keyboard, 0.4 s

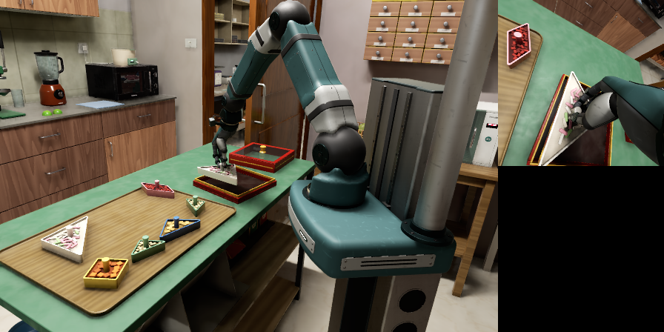R -78 412 1150, 16 95 -28, -49 32 81, 3, tips 16 38 124, 22 62 126, 4 49 124. Base. Camera 519, 1 34 94, 100 -4 0

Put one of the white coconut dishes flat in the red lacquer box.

> d1 f12 w1 x3
